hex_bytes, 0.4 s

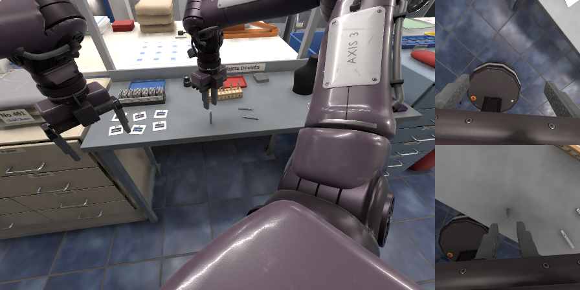R -25 369 531, 0 100 0, 71 0 70, 26. L -270 305 290, 0 100 0, 68 0 73, 110. Camera 1317, 0 74 67, 100 0 0

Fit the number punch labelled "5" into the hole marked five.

8118159737F280A727C3C800800800800800800000
